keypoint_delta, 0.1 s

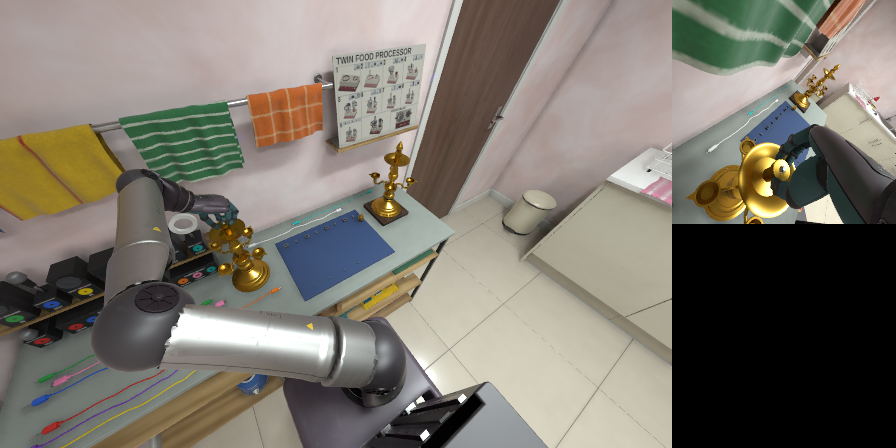R -349 511 474, -1 100 0, 74 0 67, 22, tips 16 27 124, 24 65 125, 6 65 124, -10 41 57, -22 41 52. Base. Camera 1654, 0 74 68, 100 0 0

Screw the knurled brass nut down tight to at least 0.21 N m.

R501500500508501519497500478t501517495i498490497m500493498r499501499l500500499 B500500500
